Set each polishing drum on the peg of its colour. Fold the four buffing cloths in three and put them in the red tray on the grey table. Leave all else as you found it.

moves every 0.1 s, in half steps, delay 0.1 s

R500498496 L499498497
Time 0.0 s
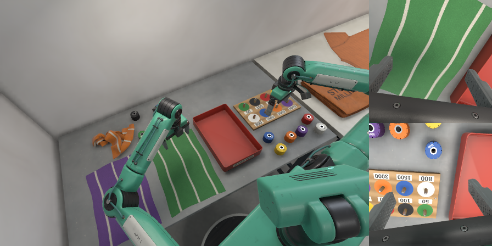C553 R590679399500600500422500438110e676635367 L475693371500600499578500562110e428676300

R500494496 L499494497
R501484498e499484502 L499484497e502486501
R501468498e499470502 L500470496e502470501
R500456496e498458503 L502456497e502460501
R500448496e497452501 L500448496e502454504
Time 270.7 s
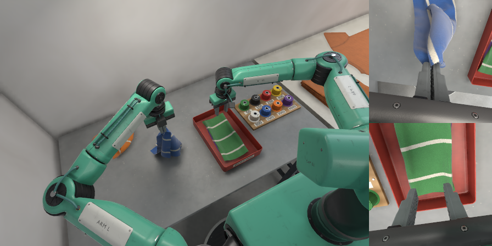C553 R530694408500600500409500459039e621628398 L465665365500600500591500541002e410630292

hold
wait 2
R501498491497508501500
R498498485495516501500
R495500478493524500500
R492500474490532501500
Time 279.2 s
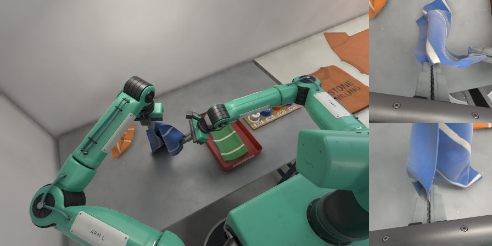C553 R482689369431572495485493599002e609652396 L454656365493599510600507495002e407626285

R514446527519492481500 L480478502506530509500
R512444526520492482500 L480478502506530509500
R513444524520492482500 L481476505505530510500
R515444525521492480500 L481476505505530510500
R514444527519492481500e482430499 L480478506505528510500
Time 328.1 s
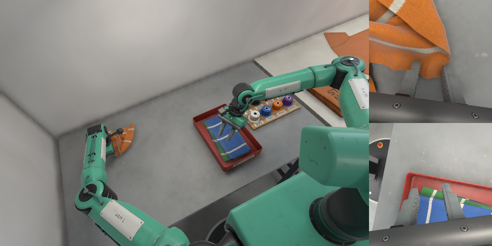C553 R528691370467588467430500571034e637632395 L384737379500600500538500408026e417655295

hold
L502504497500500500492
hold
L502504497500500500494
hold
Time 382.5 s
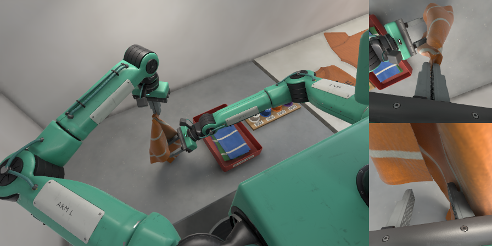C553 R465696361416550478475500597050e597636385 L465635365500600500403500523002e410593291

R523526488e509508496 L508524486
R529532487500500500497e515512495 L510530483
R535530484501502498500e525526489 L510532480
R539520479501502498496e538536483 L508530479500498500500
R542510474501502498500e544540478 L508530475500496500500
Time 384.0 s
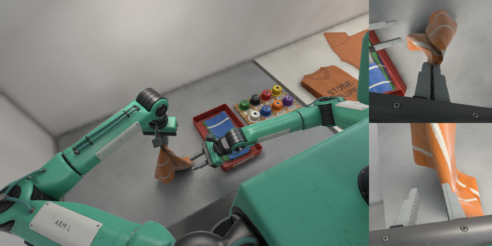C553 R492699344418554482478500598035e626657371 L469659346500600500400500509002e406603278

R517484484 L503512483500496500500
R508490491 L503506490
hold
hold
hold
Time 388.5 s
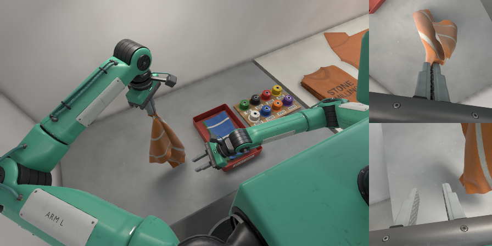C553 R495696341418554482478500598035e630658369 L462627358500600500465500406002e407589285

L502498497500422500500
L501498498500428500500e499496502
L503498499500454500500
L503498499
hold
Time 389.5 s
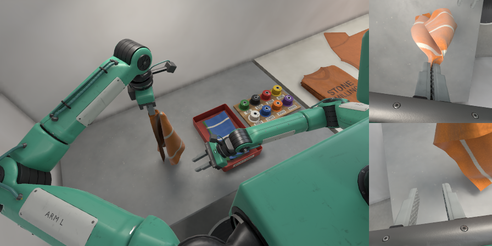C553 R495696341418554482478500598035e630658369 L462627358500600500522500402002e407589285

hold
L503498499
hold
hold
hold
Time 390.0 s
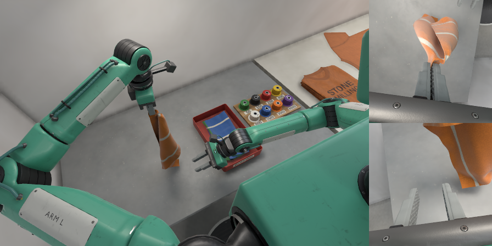C553 R495696341418554482478500598035e630658369 L462627358500600500523500403002e407589285

hold
hold
hold
hold
hold
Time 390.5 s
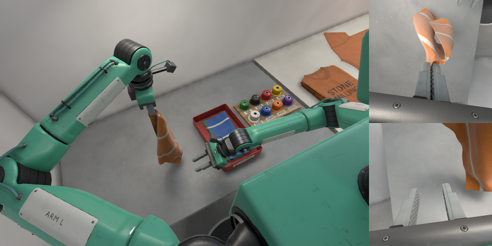C553 R495696341418554482478500598035e630658369 L462627358500600500522500403002e407589285

L504498498500468500500
L504498498501434498500
L502498497501422498500
L501498498500422500500e501496503
L501498498500420500500
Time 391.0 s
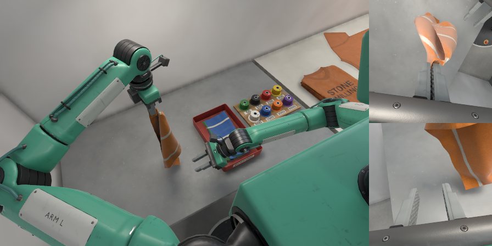C553 R495696341418554482478500598035e630657369 L462627358500600500569500428002e407588285

L503498499500420500500
Re498500503 L504498498500422500500e501496503
L503498499500422500500
L501496498500420500500
L502498497500422500500
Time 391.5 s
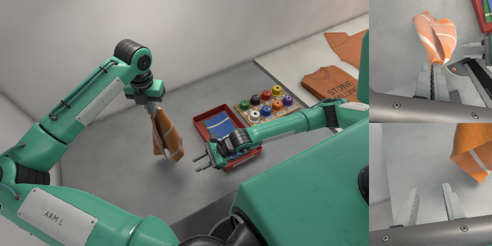C553 R495696341418554482478500598035e630658369 L462627358500600500599500486002e407588285

L502498497500432500500
L504498498500444500500e500492500
L503498499501460498500
L501498498500474500500
L501496498500486500500
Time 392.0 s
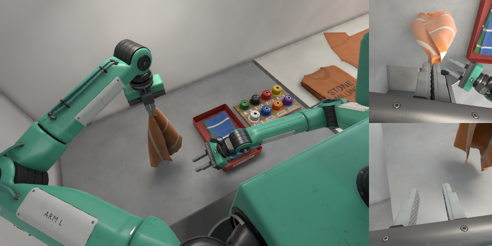C553 R495696341418554482478500598035e630658369 L462627358500600500593500538002e407587285

hold
hold
hold
hold
hold
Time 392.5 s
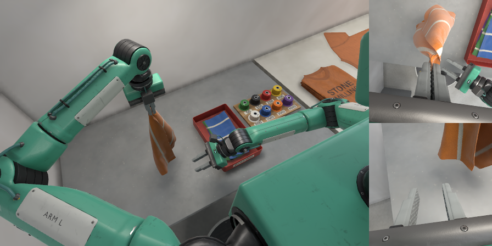C553 R495696341418554482478500598035e630658369 L462627358500600500591500541002e407587285

hold
hold
hold
hold
hold
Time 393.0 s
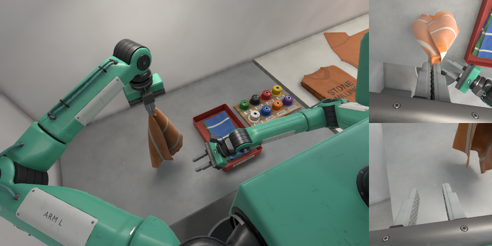C553 R495696341418554482478500598035e630658369 L462627358500600500591500541002e407587285

hold
hold
hold
hold
hold
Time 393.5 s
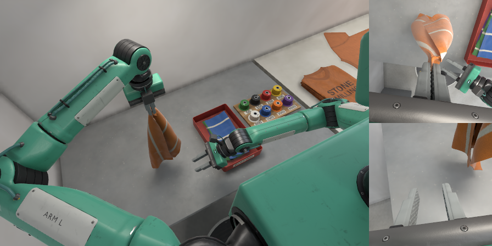C553 R495696341418554482478500598035e630658369 L462627358500600500591500541002e407587285

hold
hold
hold
hold
hold
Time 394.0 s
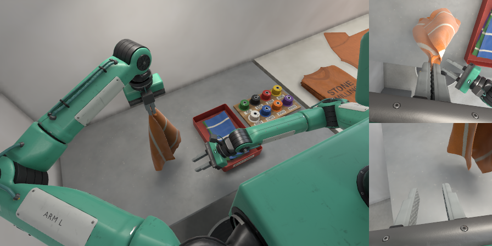C553 R495696341418554482478500598035e630658369 L462627358500600500591500541002e407587285

hold
hold
hold
hold
hold
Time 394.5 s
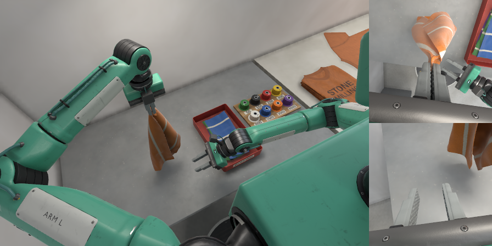C553 R495696341418554482478500598035e630658369 L462627358500600500591500541002e407587285

hold
hold
hold
hold
hold
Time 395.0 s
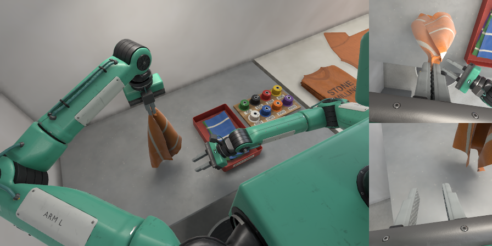C553 R495696341418554482478500598035e630658369 L462627358500600500591500541002e407587285

hold
hold
hold
hold
hold
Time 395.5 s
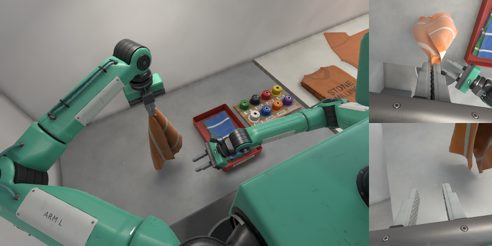C553 R495696341418554482478500598035e630658369 L462627358500600500591500541002e407587285

hold
hold
hold
hold
hold
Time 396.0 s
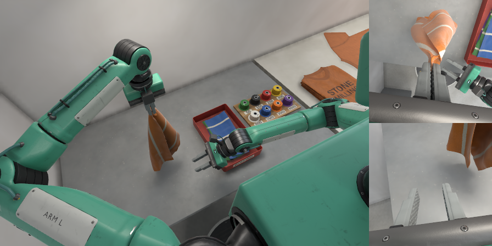C553 R495696341418554482478500598035e630658369 L462627358500600500591500541002e407587285

hold
hold
hold
hold
hold
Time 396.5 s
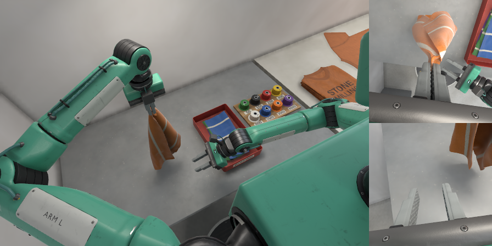C553 R495696341418554482478500598035e630658369 L462627358500600500591500541002e407587285

hold
hold
hold
hold
hold
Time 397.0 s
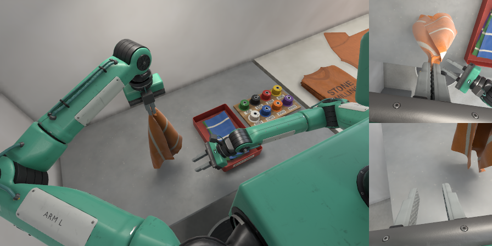C553 R495696341418554482478500598035e630658369 L462627358500600500591500541002e407587285

hold
hold
hold
hold
hold
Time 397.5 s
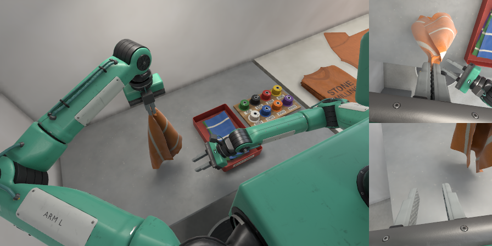C553 R495696341418554482478500598035e630658369 L462627358500600500591500541002e407587285

hold
hold
hold
hold
hold
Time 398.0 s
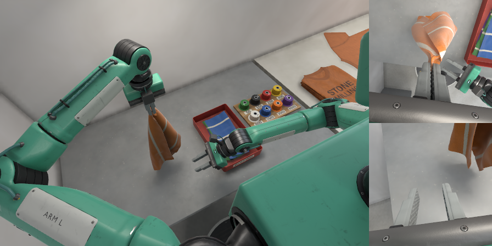C553 R495696341418554482478500598035e630658369 L462627358500600500591500541002e407587285

hold
hold
hold
hold
hold
R495500509500502500500
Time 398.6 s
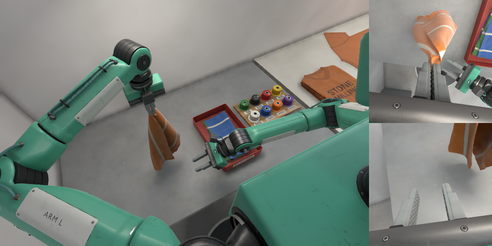C553 R495696341418554482478500598035e630658369 L462627358500600500591500541002e407587285

R486504519499504502500e486490508
R475506529501504503500
R471508536501506503500
R468508541500508504500
R468508541500508504500
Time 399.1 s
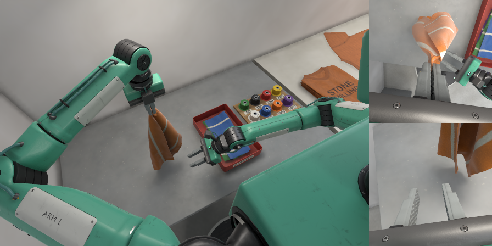C553 R489698348416553485482500598035e626657370 L462627358500600500591500541002e407586285

R471508541501506503500
R472508539501506503500
R477506530499506502500
R485504521499504502500e480494509
R494500510e488492509 L504498498
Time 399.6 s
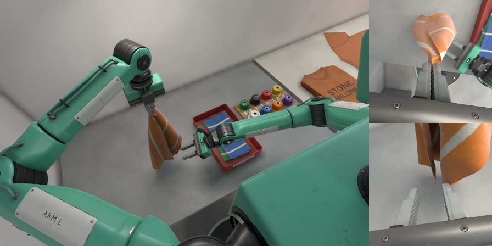C553 R481701358414550489488500599035e619657371 L462627358500600500591500541002e407586285

Re495496504
hold
hold
hold
R501498498
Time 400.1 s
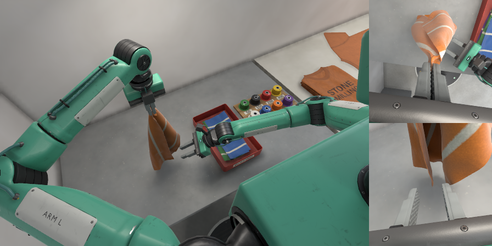C553 R480701359414550490488500599035e618657372 L462627358500600500591500541002e407586285

hold
hold
hold
hold
hold
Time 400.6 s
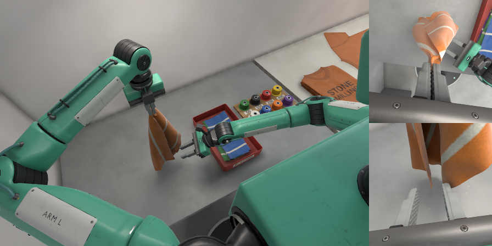C553 R480701360414550490488500599035e618657372 L462627358500600500591500541002e407586285

hold
hold
hold
hold
hold
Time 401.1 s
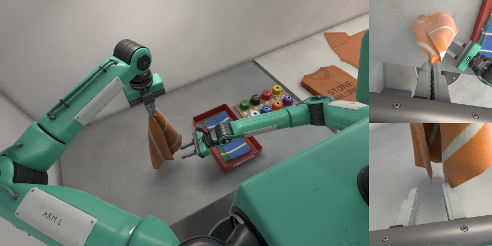C553 R480701359414550490488500599035e618657372 L462627358500600500591500541002e407586285

hold
R491504495
R477510491
R464518490
R455522489e450508493
R454524491e446506493
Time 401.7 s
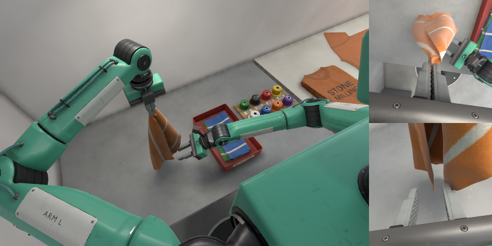C553 R475704358414550490488500599035e613658370 L462627358500600500591500541002e407586285

R456524492e447502491
R466518494e458500493
R477512495e469498497
R490506497e481498500
Re493496500
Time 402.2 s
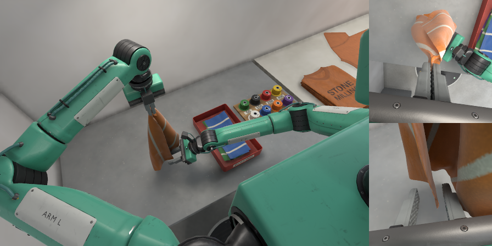C553 R465710357414550490488500599035e601660368 L462627358500600500591500541002e407586285

R503496499
hold
hold
hold
hold
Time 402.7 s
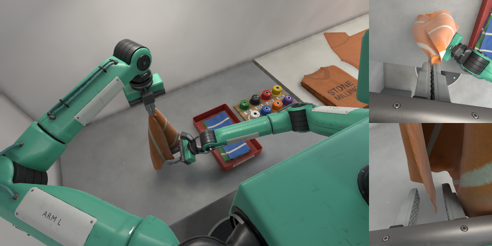C553 R464710357414550490488500599035e601660368 L462627358500600500591500541002e407586285

R503498499
hold
hold
hold
hold
hold
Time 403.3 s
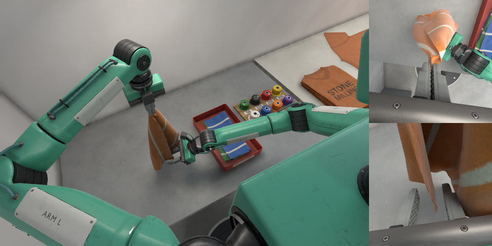C553 R464710357414550490488500599035e601659368 L462627358500600500591500541002e407586285

hold
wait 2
R501498498502500501487
R500498500502500501476
hold
R502500501500500500488
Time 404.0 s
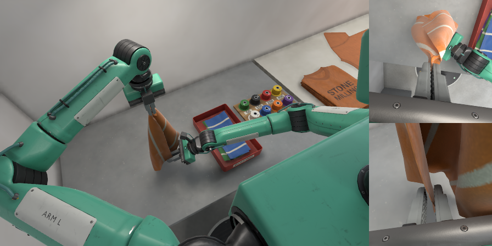C553 R464710357414550490488500599011e600660367 L462627358500600500591500541002e407586285

hold
R502498501
hold
hold
hold
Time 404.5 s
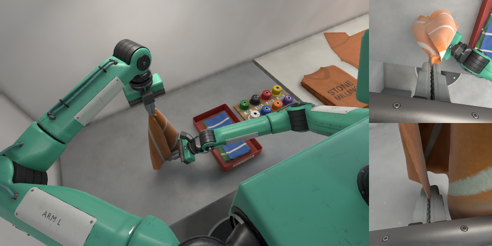C553 R464710358414550490488500599002e600659368 L462627358500600500591500541002e407586285

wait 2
R516488500499500497500 L496498500502490501500
R530478504500500493500e520482521 L488498500502482501500
R546468509502498489500 L482496499500474500500
R554462512502498485500 L477496500500470500500
R558460512502496485500 L474496501500468500500
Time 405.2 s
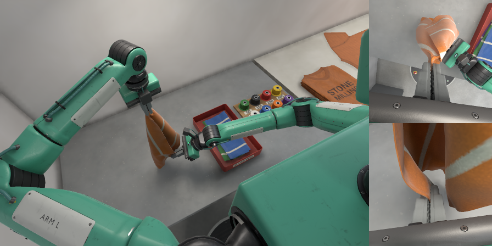C553 R470705359417555490488500599002e605657371 L458627358500600500584500554002e407586283

R557458514503496483500 L473498502500466500500
R552456515504496481500 L473498502500466500500
R545450518504496481500e515440544 L473498502502466501500
R536444522507494481500e503434546 L470498503502466501500
R527440526509492477500 L470496503502466501500
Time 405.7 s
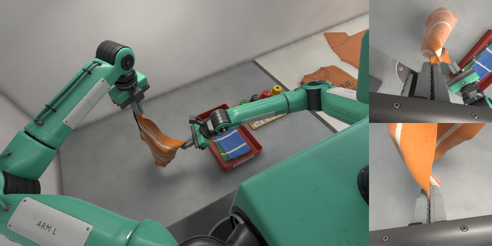C553 R484692365429570490484498599002e614642383 L449627359500600501560500580002e405587279

R518440525511492478500 L469496505503466499500
R512438526511492478500 L468496506504466500500
R508438529511492478500 L470498507504468500500
R508438529511492478500 L470498507504468500500
R510438530512492479500 L469498509504466500500
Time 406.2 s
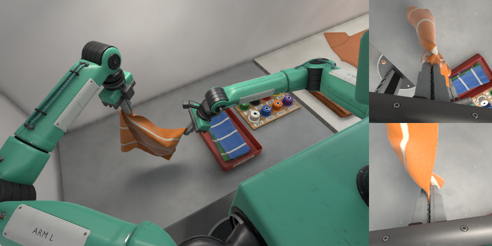C553 R487677372443582492477493597002e610628390 L441626361500600503536497593002e404587276

R510438530512492479500 L468496511504466500500
R510438530512492479500e480466509 L468496511507468500500e499496495
R510436530512492479500e468432514 L466498510507468500500
R509438531512492479500 L468498511506466501500
R506436536512494479500 L465496511504466500500
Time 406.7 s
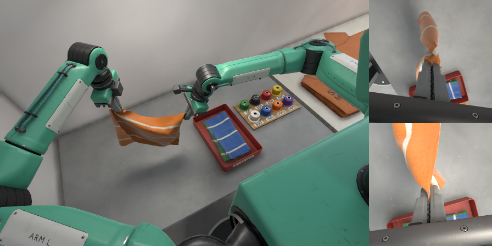C553 R489660380460592499468487594002e603612395 L431626364498600508505492600002e403587273

R500444538511494481500 L467496513507468500500
R495446546511496486500 L467496515507468500500
R490452550512498488500 L468496518507466500500
R486456554512500491500 L467496520507466500500
R483460555513502494500 L467498524509468501500
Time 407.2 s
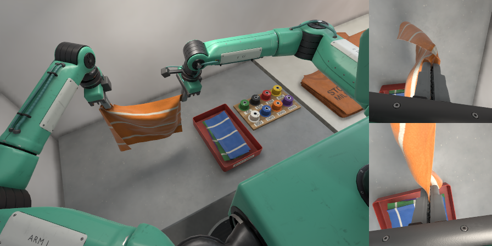C553 R487646393474596507462483591002e594596396 L421626369496599513474487596002e403587272

R483460555513502494500 L466498529510468499500
R485460556511500493500 L468496534511468497500
R482460557511500493500e477486495 L467494536513468498500e506496520
R482460557513502494500e461472488 L466494540513468498500
R483462555514502492500 L468494541513470498500
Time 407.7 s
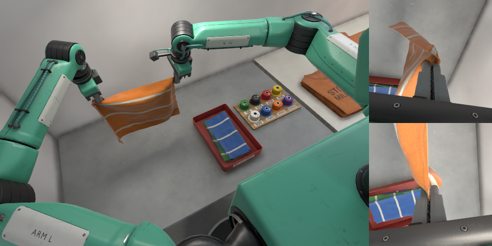C553 R481636408480596517461476589002e586588394 L411626378492598520446479582002e404588275

R483458555514500492500 L468496541514470499500
R482460552511500493500 L468498541514470499500
R488468542509502496500 L474498531510476499500
R494478529507502497500 L483496520507484500500
R501486514 L494494510503490502500
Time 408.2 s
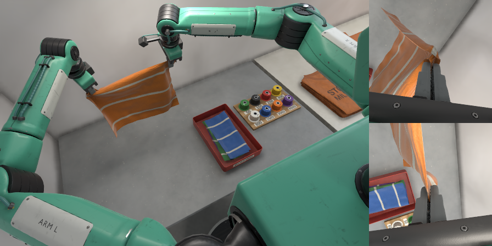C553 R476627422487595527461470587002e575580390 L402626388489595528427473563002e406588281

R505494503503500499500
hold
hold
hold
hold
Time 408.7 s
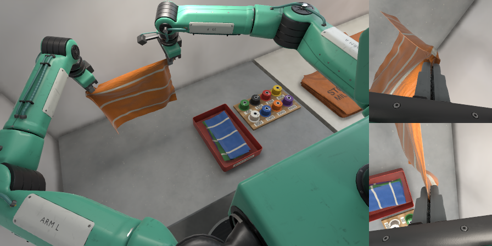C553 R476626423488595528460469586002e574579390 L401625390487595528426472561002e406588282

hold
R505498499
hold
hold
hold
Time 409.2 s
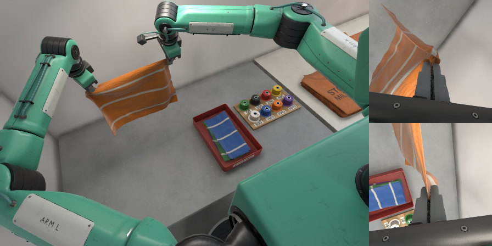C553 R476626423488595528460469586002e574579390 L401626390487595528426472561002e406588282

hold
hold
hold
hold
hold
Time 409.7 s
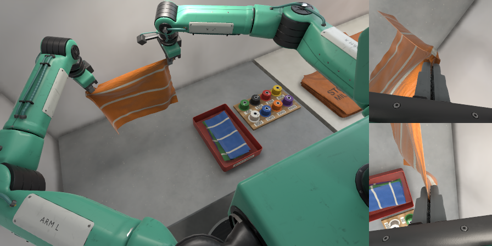C553 R476626423488595528460469586002e574579390 L401626390487595528426472561002e406588282

hold
hold
hold
R505504499 L502502497
R505514499e497518498 L502512497e503512507
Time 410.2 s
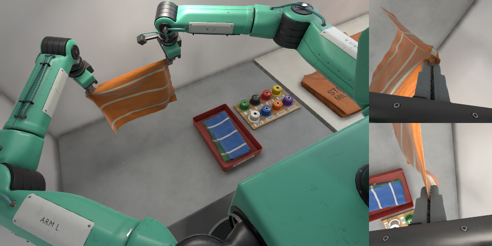C553 R476626423488595528460469586002e574579390 L401626390487595528426472561002e406588282

R505528499e497534498 L502526497e503528507
R505540499e497546498 L502538497e503542507
R505548499e496552500 L501546498e503548507
R505548499e496550500 L502546497e501546505
R505542499e497542498 L502540497e501540505
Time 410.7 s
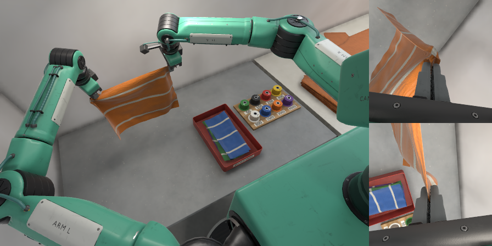C553 R476636423488595528460469586002e574587390 L401636390487595528426472561002e406596282

R507542497e497544498 L503542495e503542507
R507540497e497548498 L502540497e503546507
R505542499e494550499 L502542497e500548507
R504542500e494550499 L502542497e500546507
R504540498e497544498 L502540497e500542507
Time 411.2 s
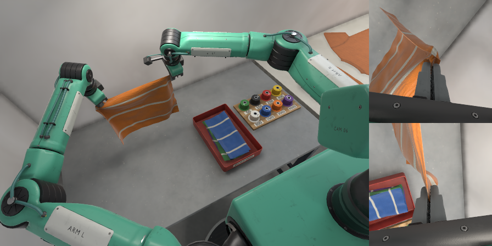C553 R476648423488595528460469586002e574599390 L402648390487595528426472561002e406608281

R504536498e497542498 L502536497e503540507
R505532499e497540498 L502530497e503536507
R507538497e497544498 L502534497e503538507
R505542499e497548498 L502540497e503544507
R505536499e497546498 L501536498e503544507
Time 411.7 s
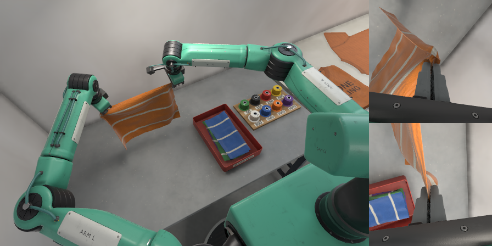C553 R476659423488595528460469586002e574609390 L402658389487595528426472561002e406618281

R505524499e497536498 L501524498e503536507
R505510499 L502510497
hold
hold
hold
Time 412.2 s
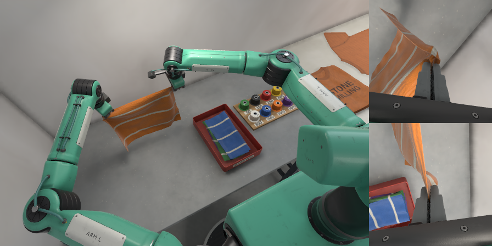C553 R476663423488595528460469586002e574616390 L402663390487595528426472561002e406625282

hold
L501498498499508502500
L502498497497518505500
L502498497497524510500
L502498497495530511500
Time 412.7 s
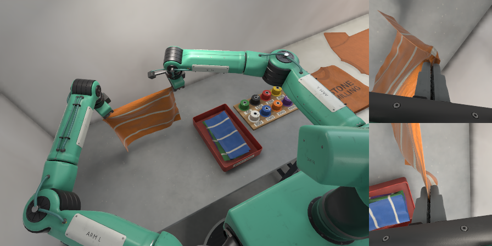C553 R476663423488595528460469586002e574616390 L402663390488595528432471567002e406625282

L502498497495534511500
L504498498495534511500
L504498498495532511500
L504498498495534511500
L502498497494534510500
